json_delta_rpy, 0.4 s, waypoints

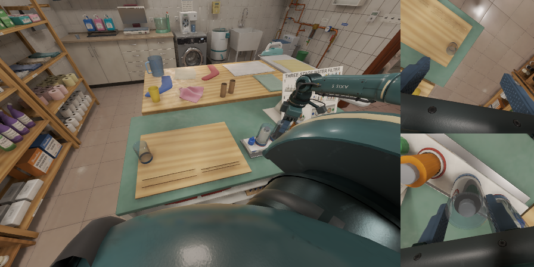R 265 -633 131, 0 0 -100, -45 89 0, 57. L 416 29 569, 0 0 -100, 0 100 0, 110. Base. Head -34 46. Camera 96 -46 564, 57 -39 -72, -57 -82 0

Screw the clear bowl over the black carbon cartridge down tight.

{"right": {"position": {"x": 0.1, "y": 0.1, "z": 1.0}, "rotation": {"roll": 0.2, "pitch": 0.5, "yaw": -12.2}, "grip": 0.46}, "left": {"position": {"x": -0.2, "y": -0.1, "z": 0.1}}, "base": {"forward": 0.0, "left": -0.1, "turn_left": 0.0}, "head": {"pan": 0.2, "tilt": -0.2}}
